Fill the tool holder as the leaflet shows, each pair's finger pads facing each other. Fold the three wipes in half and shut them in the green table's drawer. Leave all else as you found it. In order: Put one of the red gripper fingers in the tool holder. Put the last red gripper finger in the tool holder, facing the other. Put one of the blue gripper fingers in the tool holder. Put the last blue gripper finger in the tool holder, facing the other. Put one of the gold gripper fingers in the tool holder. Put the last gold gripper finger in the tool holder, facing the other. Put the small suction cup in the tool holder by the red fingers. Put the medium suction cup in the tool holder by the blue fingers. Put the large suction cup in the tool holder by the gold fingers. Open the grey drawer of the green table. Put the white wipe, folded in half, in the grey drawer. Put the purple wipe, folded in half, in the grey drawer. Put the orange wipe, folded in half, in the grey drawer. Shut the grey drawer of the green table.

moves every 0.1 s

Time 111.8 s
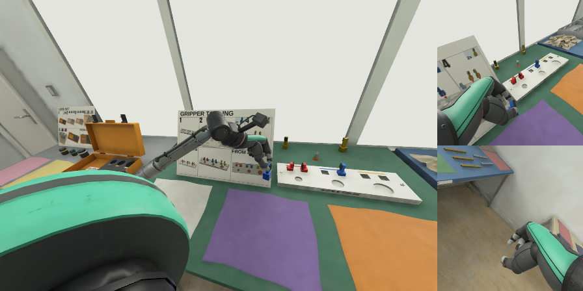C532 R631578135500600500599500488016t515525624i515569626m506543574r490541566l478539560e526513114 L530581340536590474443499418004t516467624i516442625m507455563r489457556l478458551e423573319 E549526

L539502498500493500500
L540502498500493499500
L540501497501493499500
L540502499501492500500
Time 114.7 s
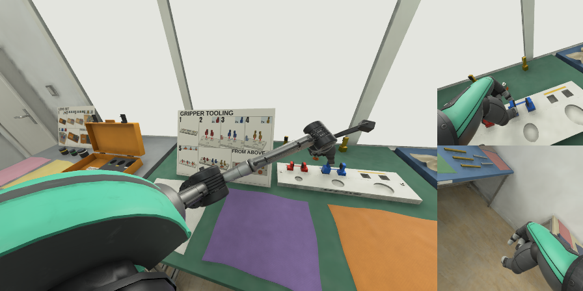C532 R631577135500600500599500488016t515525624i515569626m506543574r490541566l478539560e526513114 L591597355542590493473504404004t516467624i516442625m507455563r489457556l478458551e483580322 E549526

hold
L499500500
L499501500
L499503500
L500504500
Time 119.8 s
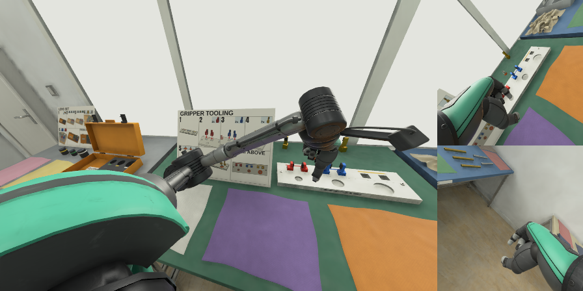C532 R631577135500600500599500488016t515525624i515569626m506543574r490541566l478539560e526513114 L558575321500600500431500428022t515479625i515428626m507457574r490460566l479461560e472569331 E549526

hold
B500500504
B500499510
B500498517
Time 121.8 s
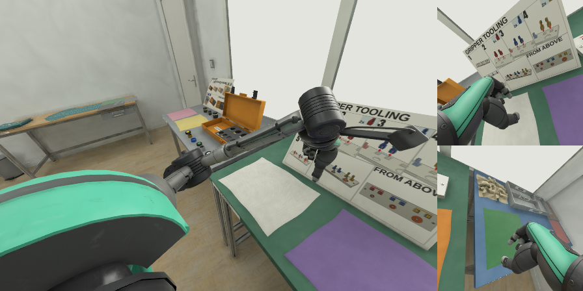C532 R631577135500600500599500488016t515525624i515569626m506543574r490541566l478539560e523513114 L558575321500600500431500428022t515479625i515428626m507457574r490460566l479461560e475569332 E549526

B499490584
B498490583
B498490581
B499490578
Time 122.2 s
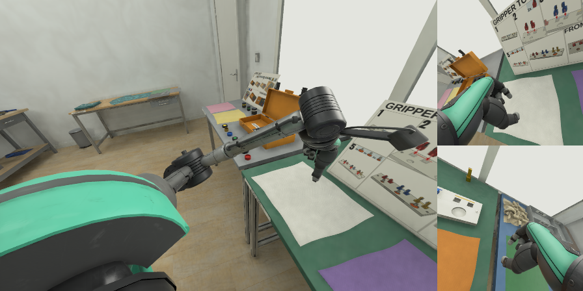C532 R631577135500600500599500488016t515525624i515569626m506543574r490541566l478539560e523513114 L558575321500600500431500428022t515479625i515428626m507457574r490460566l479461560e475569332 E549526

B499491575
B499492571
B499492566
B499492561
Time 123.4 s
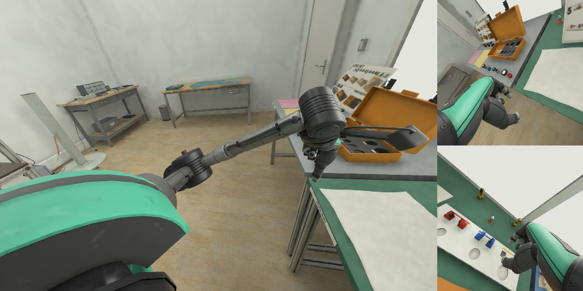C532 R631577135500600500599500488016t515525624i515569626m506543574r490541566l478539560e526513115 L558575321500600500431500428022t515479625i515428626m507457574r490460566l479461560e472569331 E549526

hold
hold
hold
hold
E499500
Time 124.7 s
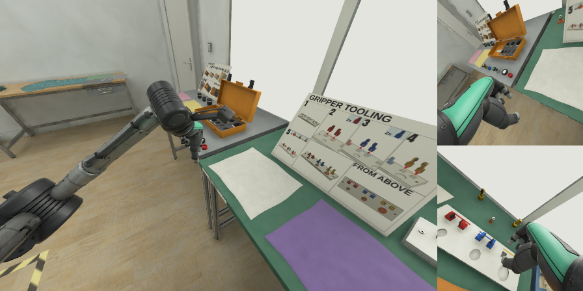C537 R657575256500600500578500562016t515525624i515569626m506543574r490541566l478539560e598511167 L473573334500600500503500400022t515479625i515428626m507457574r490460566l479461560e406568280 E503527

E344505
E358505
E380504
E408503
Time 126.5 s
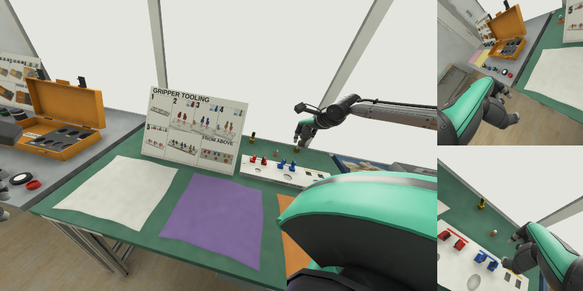C536 R588578373499600500516500599018t515523624i515570626m506543574r490541566l478539560e613514270 L407573288500600500570500428022t515479625i515428626m507457574r490460566l479461560e394568202 E460529

R485505538
R484505538
R484505538
R483505537501502499500
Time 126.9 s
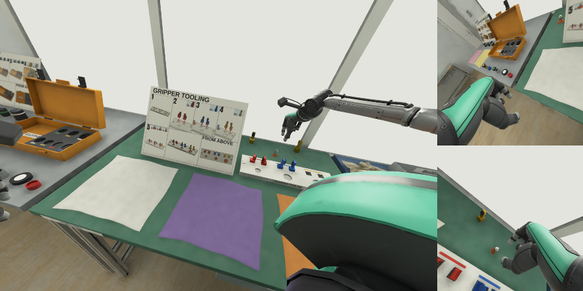C536 R581580390499600499516501599018t515523624i515570626m506543574r490541566l478539560e610520287 L407573288500600500570500428022t515479625i515428626m507457574r490460566l479461560e394568202 E460529

R482505536501506499500
R479506535501510499500
R478507535501512499500
R477507535501514499500
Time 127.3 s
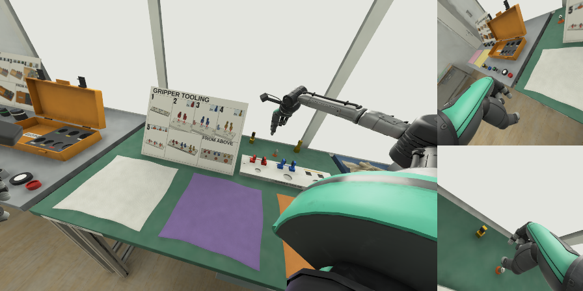C536 R572583405500600500528501596018t515523624i515570626m506543574r490541566l478539560e602532304 L407573288500600500570500428022t515479625i515428626m507457574r490460566l479461560e394568202 E460529

R477508533501515499500
R475510528501514500500
R475511522501514500500
R479511513501512499500
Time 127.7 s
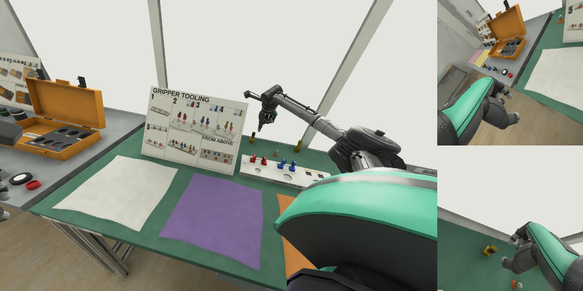C536 R562588417499600499548501588018t515523624i515570626m506543574r490541566l478539560e587547318 L407573288500600500570500428022t515479625i515428626m507457574r490460566l479461560e394568202 E460529

R483509505501508499500
R491505501501504499500
hold
hold
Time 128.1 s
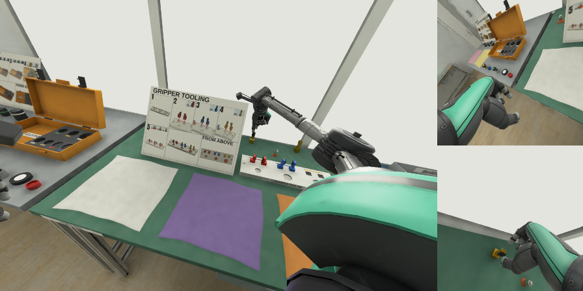C536 R558590419500600500554500584018t515523624i515570626m506543574r490541566l478539560e582550321 L407573288500600500570500428022t515479625i515428626m507457574r490460566l479461560e394568202 E460529

R501500500501500502500
R501501499502500503500
R502502499504500505500
R503503499505500507500
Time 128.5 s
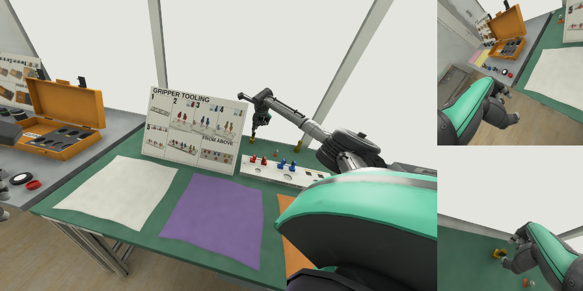C536 R558591419496600503554500584018t515523624i515570626m506543574r490541566l478539560e585549319 L407574288500600500570500428022t515479625i515428626m507457574r490460566l479461560e394568202 E460529

R504503499505500508500
R503503499505500508500
R501505499504500507500
R501507498503500505500
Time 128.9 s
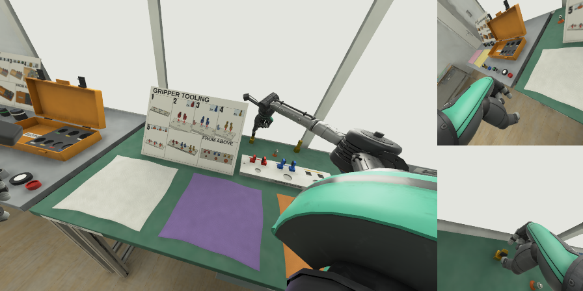C536 R559593419485598510555500584018t515523624i515570626m506543574r490541566l478539560e590546316 L407573288500600500570500428022t515479625i515428626m507457574r490460566l479461560e394568202 E460529

R501509499
R501510500
R500509500
R500506500
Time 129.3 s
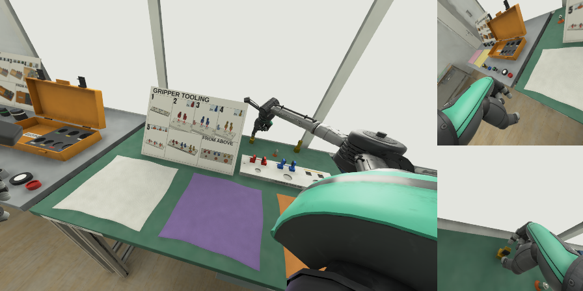C536 R559597419483598511555500584018t515523624i515570626m506543574r490541566l478539560e591546315 L407573288500600500570500428022t515479625i515428626m507457574r490460566l479461560e394568202 E460529

R500503500
hold
hold
hold
Rt500505500i500494500
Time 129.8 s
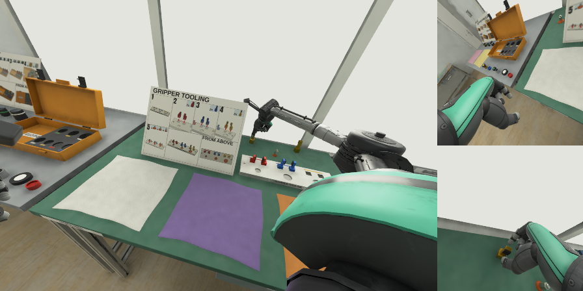C536 R559598419483598511555500584018t515523624i515570626m506543574r490541566l478539560e591547315 L407573288500600500570500428022t515479625i515428626m507457574r490460566l479461560e394568202 E460529

hold
Rt500505500i500493500
Rt500504500i500493500
Rt500504500i500493500
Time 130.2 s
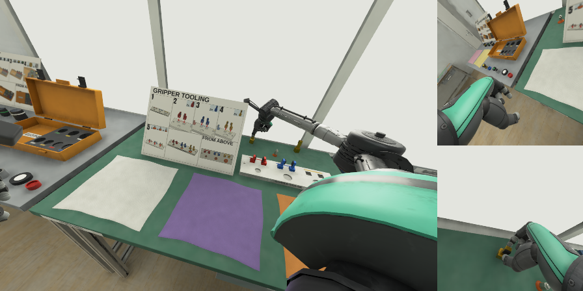C536 R559598419483598511555500584009t515529624i515563626m506543574r490541566l478539560e591547315 L407573288500600500570500428022t515479625i515428626m507457574r490460566l479461560e394568202 E460529

Rt500504500i501493500
Rt500504500i501493500
Rt500504500i501493499
Rt500503499
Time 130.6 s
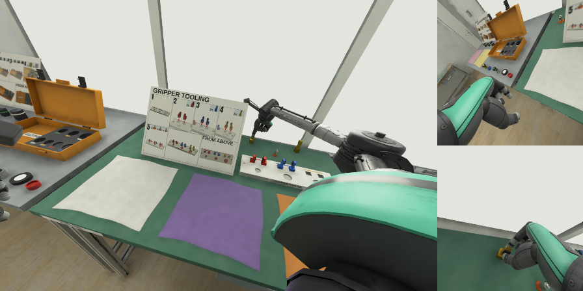C536 R559598419483598511555500584003t515532625i516556627m506543574r490541566l478539560e591547315 L407573288500600500570500428022t515479625i515428626m507457574r490460566l479461560e394568202 E460529

Rt501510497i502489496m500500498r500500498l501501498
Rt502517494i503484493m500500497r500500497
Rt502518494i503483493m500500497l501501497
Rt502519494i503482493m500500497r500500497
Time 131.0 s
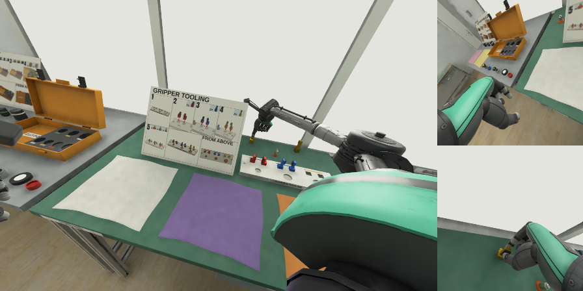C536 R559598419483598511555500584001t515533624i517555626m506544571r490541563l479540557e591547315 L407573288500600500570500428022t515479625i515428626m507457574r490460566l479461560e394568202 E460529

Rm500500497r500500497l500500498
Rm500500497l500500498
Ri501481492m500500497r500500497l500500498
hold
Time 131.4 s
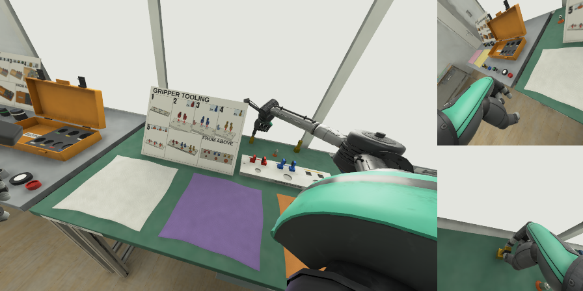C536 R559598419483598511555500584001t514534624i518555626m506544567r490541560l479540555e591547315 L407573288500600500570500428022t515479625i515428626m507457574r490460566l479461560e394568202 E460529

Rt504517494m500500497r500501497l500501498
hold
R501495499m500500497l500501498
R502487499m500501498r499501498l500501498
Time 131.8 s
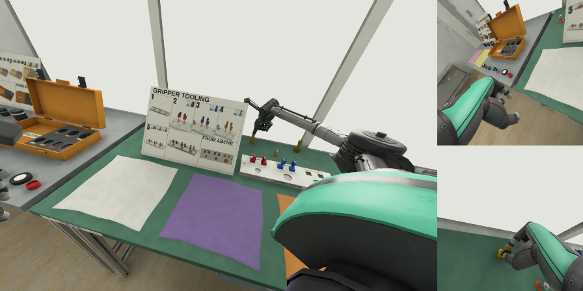C536 R559597419483598511555500584001t514533624i517555626m506544564r490541557l478541552e591546315 L407573288500600500570500428022t515479625i515428626m507457574r490460566l479461560e394568202 E460529

R507479498500499501500
R515473496500498501500
R523470494500496500500
R527471493500495500500
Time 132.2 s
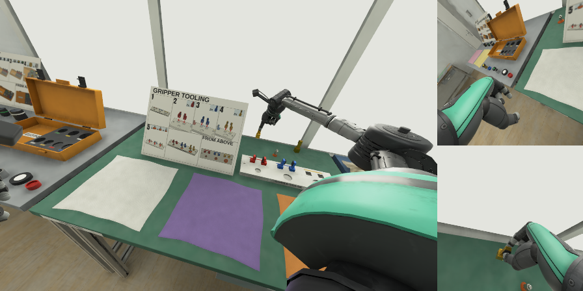C536 R565587417482598511552500585001t514533624i517555626m506545563r490542556l478542551e595541312 L407573288500600500570500428022t515479625i515428626m507457574r490460566l479461560e394568202 E460529

R526477491500493501500
R521486488500489501500t505518494m500500499r500501500
R517494486499486500500e514482481
R515496485499485500500
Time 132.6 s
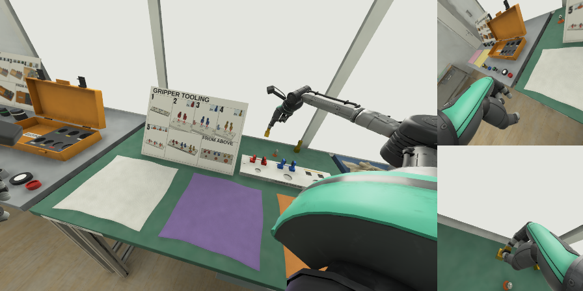C536 R575580412480598507536500593002t516533624i517555626m506545563r490543556l478542551e602531304 L407573288500600500570500428022t515479625i515428626m507457574r490460566l479461560e394568202 E460529

R514497485499484500500
R515497484500484500500
R515497484500485501500
R515497485500485501500
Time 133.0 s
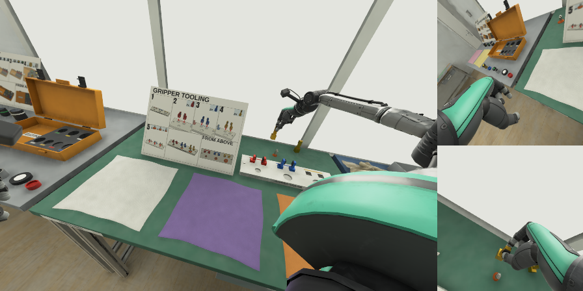C536 R581579405479598503513500599002t517533624i517555626m506545563r490543556l478542551e606526297 L407573288500600500570500428022t515479625i515428626m507457574r490460566l479461560e394568202 E460529

R515497485500484500500
R515497485500484500500
R515498485499484500500
R516500485499484500500
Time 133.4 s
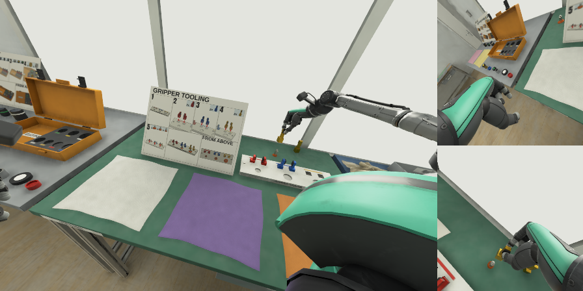C536 R587579398479598497489500599002t517533624i517555626m506545563r490543556l478542551e609525292 L407573288500600500570500428022t515479625i515428626m507457574r490460566l479461560e394568202 E460529

R516501484500484500500
R516501484500484500500
R517501484499485500500
R517501485499485500500
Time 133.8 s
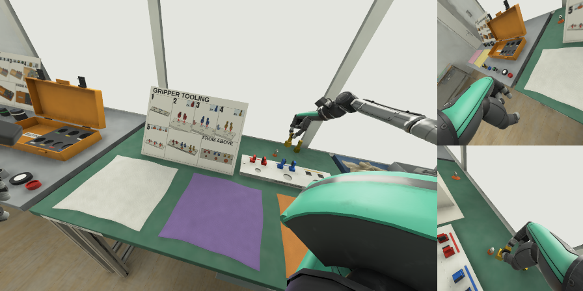C536 R594579391480598493467500594002t517533624i517555626m506545563r490543556l478542551e611528289 L407573288500600500570500428022t515479625i515428626m507457574r490460566l479461560e394568202 E460529

R517501485499484500500
R517501484499484500500
R516501484500484500500
R516502484500484500500
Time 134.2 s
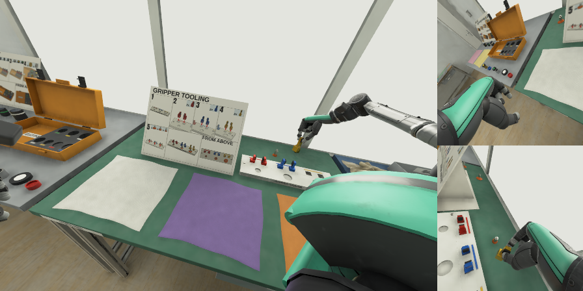C536 R601580385482598489448500585002t517533624i517555626m506545563r490543556l478542551e611530289 L407573288500600500570500428022t515479625i515428626m507457574r490460566l479461560e394568202 E460529

R516502485499484500500t502518494
R516501485499484500500
R516501484499485500500
R516502484499485500500
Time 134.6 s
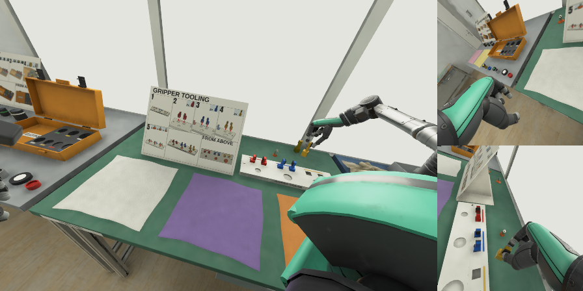C536 R609581378485598485428500569002t517533624i517555626m506545563r490543556l478542551e610532292 L407573288500600500570500428022t515479625i515428626m507457574r490460566l479461560e394568202 E460529

R514504481500484499500
R509508475502484500500
R506511471502485500500
R505512470502485500500
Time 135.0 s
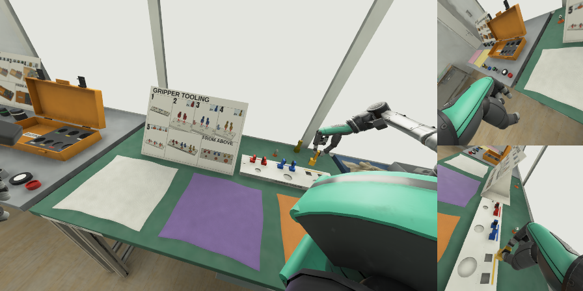C536 R613585367489598485414499550002t517533624i517555626m506545563r490543556l478542551e611533289 L407573288500600500570500428022t515479625i515428626m507457574r490460566l479461560e394568202 E460529

R504513476502488501500
R502515487501493501500
R501512496
R500506500
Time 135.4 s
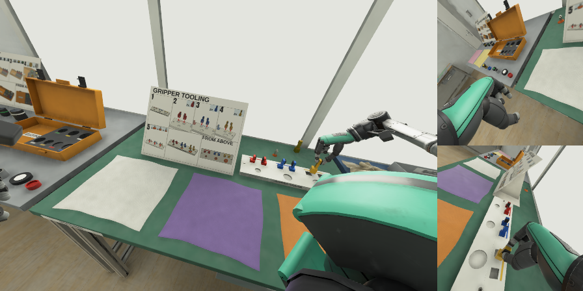C536 R614590362490598485409497542002t517533624i517555626m506545563r490543556l478542551e613534286 L407573288500600500570500428022t515479625i515428626m507457574r490460566l479461560e394568202 E460529

hold
hold
hold
hold
R499499500500498500500
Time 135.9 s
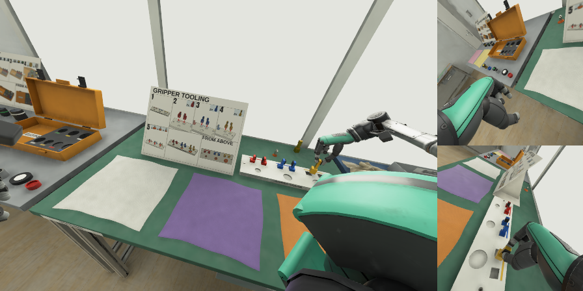C536 R614590362490598485409497542002t517533624i517555626m506545563r490543556l478542551e613534286 L407573288500600500570500428022t515479625i515428626m507457574r490460566l479461560e394568202 E460529

R498499500500497500500
R497500500501495501500
R497501500501494501500
R497501500500493501500
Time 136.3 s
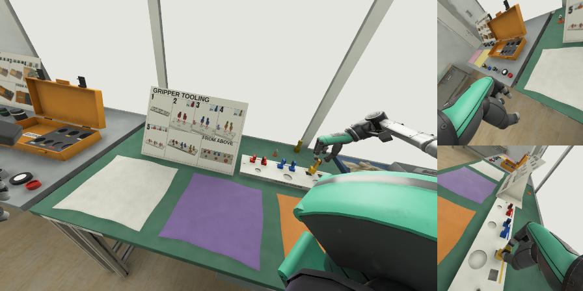C536 R613591362490598486407496536002t517533624i517555626m506545563r490543556l478542551e612534287 L407573288500600500570500428022t515479625i515428626m507457574r490460566l479461560e394568202 E460529

R497501500500493501500
R497501500501494501500t501518494
R497501500500495501500
R499502500500497501500
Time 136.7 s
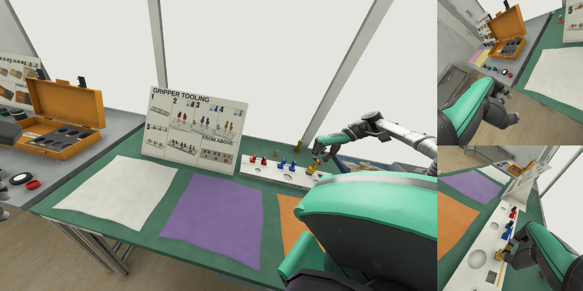C536 R612591362490598485404494528002t516533624i517555626m506545563r490543556l478542551e611535290 L407573288500600500570500428022t515479625i515428626m507457574r490460566l479461560e394568202 E460529

R500502500
hold
hold
R500500500
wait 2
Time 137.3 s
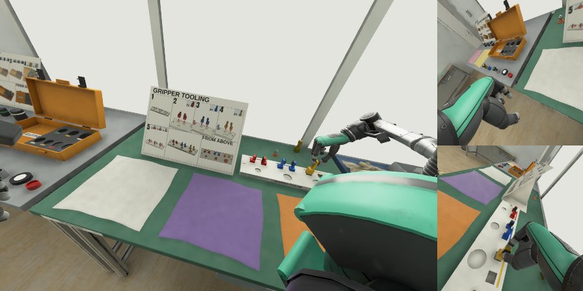C536 R611592362489598485404494526002t516533624i517555626m506545563r490543556l478542551e611536291 L407573288500600500570500428022t515479625i515428626m507457574r490460566l479461560e394568202 E460529

R500500499
hold
hold
hold
R500500500
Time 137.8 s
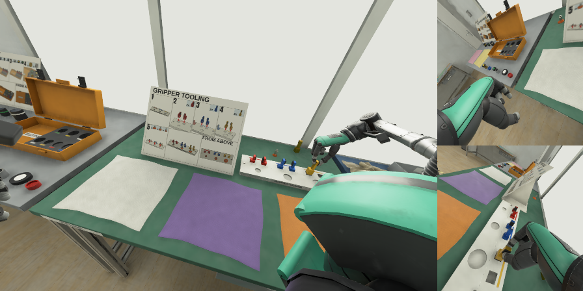C536 R611592362489598485404494526002t516533624i517555626m506545563r490543556l478542551e611536291 L407573288500600500570500428022t515479625i515428626m507457574r490460566l479461560e394568202 E460529

R500501500
R500503500
R500504499
R500504499
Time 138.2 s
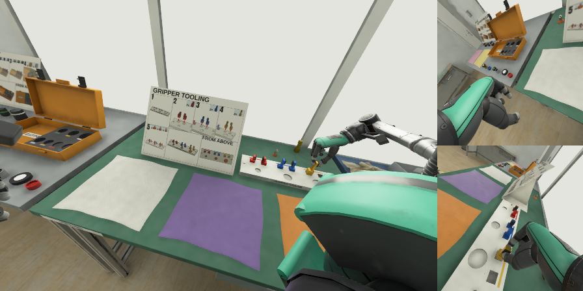C536 R611594362489598485404494526002t516533624i517555626m506545563r490543556l478542551e611536291 L407573288500600500570500428022t515479625i515428626m507457574r490460566l479461560e394568202 E460529

R500504500
R500504500
R500503500
R500503500
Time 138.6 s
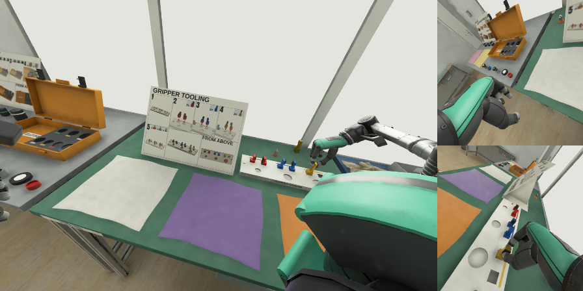C536 R611595362489598485404494526002t516533624i517555626m506545563r490543556l478542551e611536291 L407573288500600500570500428022t515479625i515428626m507457574r490460566l479461560e394568202 E460529

hold
hold
R500500499
hold
hold
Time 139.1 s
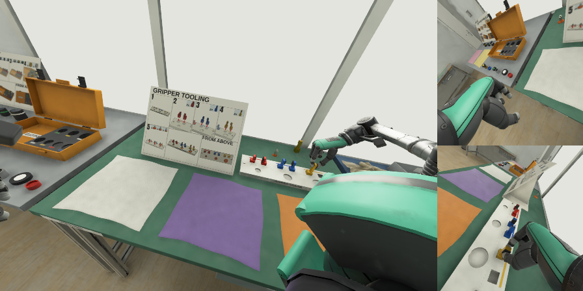C536 R611596362489598485404494526002t516533624i517555626m506545563r490543556l478542551e611536291 L407573288500600500570500428022t515479625i515428626m507457574r490460566l479461560e394568202 E460529

Rt502513496i502486494
Rt500504499i500495499
Rt500499500i500501500
Rt500499500i500501500
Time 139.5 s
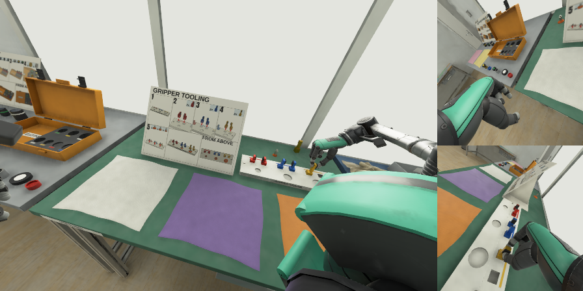C536 R611596362489598485404494526003t516533624i516557627m506545563r490543556l478542551e611536291 L407573288500600500570500428022t515479625i515428626m507457574r490460566l479461560e394568202 E460529

Rt500498500i500501500
Rt500498500i500502500
Rt500495500i499507499m500500502r500499501l500499501
Rt500492500i499510499r500498504l500499504
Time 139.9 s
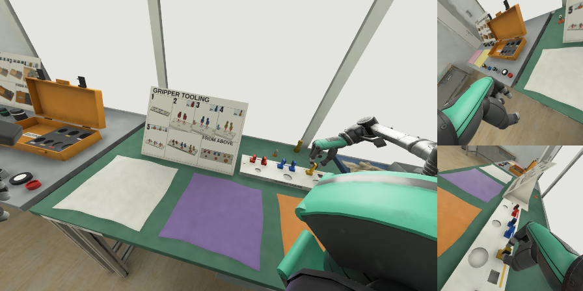C536 R611596362489598485404494526008t516529625i516559626m506545563r490543556l478541551e611536291 L407573288500600500570500428022t515479625i515428626m507457574r490460566l479461560e394568202 E460529

Rt500494500m500499507l500499503
Rt499498500m500499504r500499507l501499505
Rt499502500i499501500m500499507l501499504
Rm500500505r500500504l501499504
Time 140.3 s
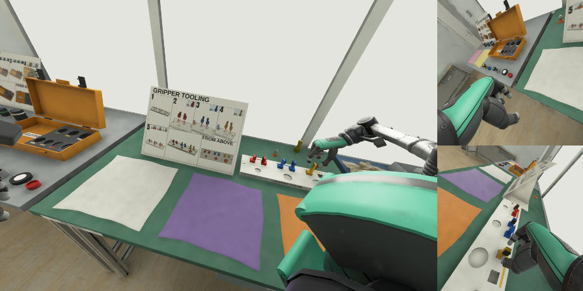C536 R611596362489598485404494526016t515524625i515568626m506543569r490540563l478540557e611536291 L407573288500600500570500428022t515479625i515428626m507457574r490460566l479461560e394568202 E460529

Rt500502500m500500505r500500502
Rr500500502
Rl500500501
hold
hold
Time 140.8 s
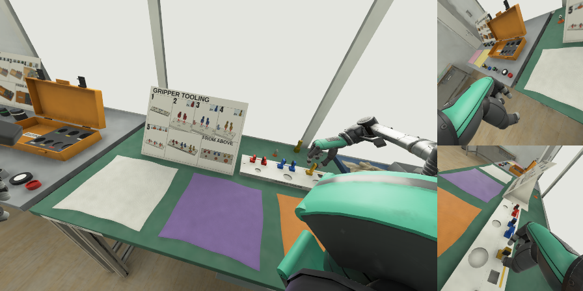C536 R611596362489598485404494526014t515526625i515568626m506543574r490541566l478539559e611536291 L407573288500600500570500428022t515479625i515428626m507457574r490460566l479461560e394568202 E460529

R500490500t500497500i500502500
R500481501500501500500
R501478505501504499500
R501482509501508498500
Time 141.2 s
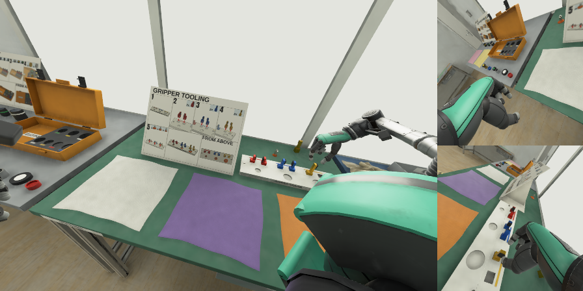C536 R612589364490599486405494530018t515524625i515570626m506543574r490541566l478539560e611535290 L407573288500600500570500428022t515479625i515428626m507457574r490460566l479461560e394568202 E460529

R502489513502512497500
R503495516503514497500
R503498518503515497500
R503499518503515497500
